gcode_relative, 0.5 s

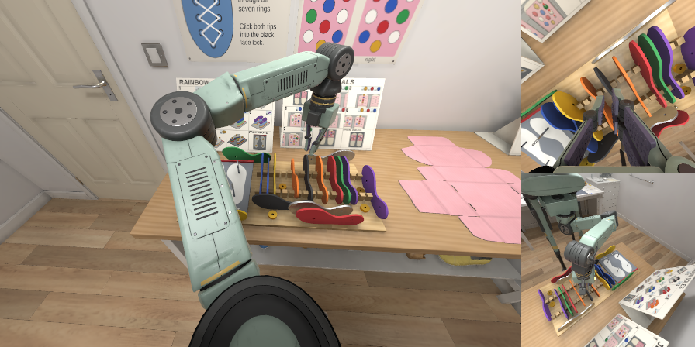R 719 -140 149, 0 0 -100, -57 -82 0, 12. Base. Head 3 45. Camera 237 4 497, 71 4 -71, 5 -100 0

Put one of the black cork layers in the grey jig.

G91 G1 X8.1 Y-2.5 Z-28.4 A0.0 B-0.1 C29.8 S11.8
